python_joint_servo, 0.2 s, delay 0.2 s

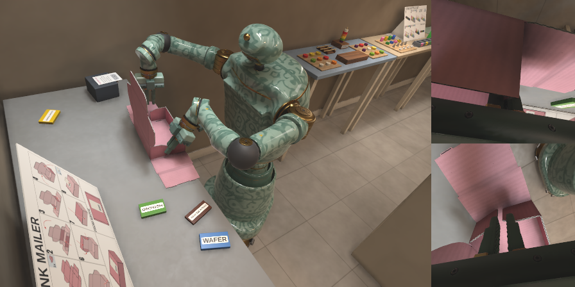R joints 110 54 -79 113 142 -122 29, 485 -230 954, 1 7 -100, -96 27 1, 12. L joints 111 18 -98 119 89 -105 133, 517 13 892, 58 -5 -81, 8 100 -1, 2. Torso joints 195. Base. Camera 845 704 1636, -47 -58 -67, -84 53 13
right.servo_j([1.914, 0.934, -1.371, 1.973, 2.485, -2.137, 0.505])
right.gripper.move(0.012)
left.servo_j([1.939, 0.310, -1.707, 2.072, 1.561, -1.834, 2.321])
left.gripper.move(0.002)
torso.move(0.195)
base.move(0.000, 0.000, 0.000)

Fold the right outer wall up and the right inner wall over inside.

right.servo_j([1.886, 1.107, -1.337, 2.047, 2.457, -1.998, 0.618])
right.gripper.move(0.008)
left.servo_j([1.932, 0.308, -1.710, 2.066, 1.554, -1.829, 2.319])
left.gripper.move(0.000)
